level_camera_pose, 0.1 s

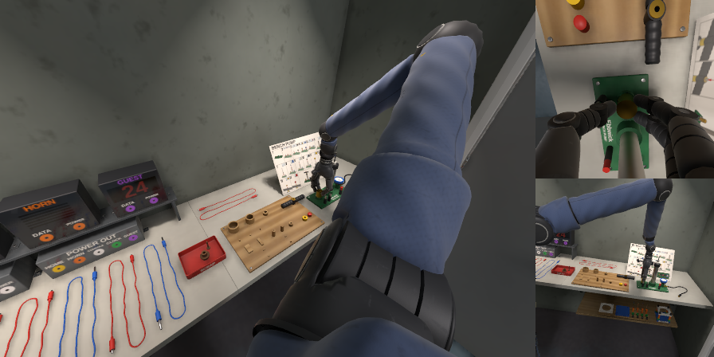R 290 640 845, 0 100 1, -47 -1 88, 27, tips 0 -25 176, 15 23 178, -15 26 178. Base. Head -57 33. Camera 700, 0 55 83, 100 0 0
R573660461500600501453499588027t500500500i500500500m500500500 B500500500 E500500

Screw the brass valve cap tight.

R573660461500600501453499588033t500495499i500505499m500504499
